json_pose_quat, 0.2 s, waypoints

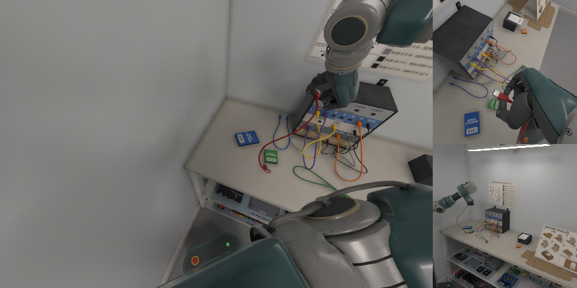R 342 -424 352, 46 1 -89, -63 -70 -34, 3, tips 19 33 107, 18 57 108, 7 45 63, -10 43 55, -22 42 51. Base. Camera 118 -32 633, 53 -21 -82, -37 -93 0
{"arm": {"position": [0.342, -0.424, 0.352], "rotation": [0.097, -0.897, 0.374, -0.217], "gripper": 0.003, "thumb": [0.019, 0.033, 0.107], "index": [0.018, 0.057, 0.108], "middle": [0.007, 0.045, 0.063], "ring": [-0.010, 0.043, 0.055], "little": [-0.022, 0.042, 0.051]}, "base": [0.000, 0.000, 0.000]}

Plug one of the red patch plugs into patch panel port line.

{"arm": {"position": [0.331, -0.449, 0.321], "rotation": [0.039, -0.901, 0.377, -0.210], "gripper": 0.000, "thumb": [0.020, 0.052, 0.096], "index": [0.023, 0.039, 0.095]}}
